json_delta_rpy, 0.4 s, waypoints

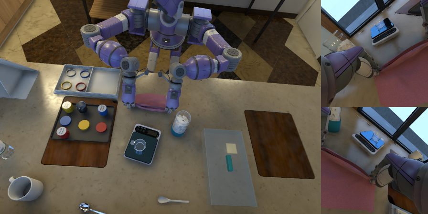R 613 -117 873, 0 0 -100, 100 6 0, 0, tips 15 36 124, 24 48 125, 6 47 125, -10 43 56. L 602 77 871, 0 0 -100, -100 -7 0, 0, tips 16 -39 125, 25 -50 125, 8 -49 125, -10 -43 56. Base. Camera 1078 26 1697, -51 1 -86, -14 99 9

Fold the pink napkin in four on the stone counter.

{"right": {"position": {"x": -0.2, "y": 1.4, "z": 8.3}, "rotation": {"roll": 0.0, "pitch": 0.0, "yaw": 0.2}, "grip": 0.50, "thumb": {"thumb_x": -0.7, "thumb_y": -21.3, "thumb_z": -0.1}, "index": {"index_x": -0.9, "index_y": 29.8, "index_z": 0.3}, "middle": {"middle_x": 0.8, "middle_y": 31.1, "middle_z": 0.3}, "ring": {"ring_x": 0.1, "ring_y": -2.4, "ring_z": 9.4}}, "left": {"position": {"x": -2.0, "y": -0.3, "z": 9.9}, "grip": 0.89, "thumb": {"thumb_x": -1.4, "thumb_y": 44.9, "thumb_z": -1.5}, "index": {"index_x": -0.9, "index_y": -45.7, "index_z": 0.6}, "middle": {"middle_x": -1.4, "middle_y": -46.8, "middle_z": 0.3}, "ring": {"ring_x": 0.0, "ring_y": 3.0, "ring_z": 9.9}}}
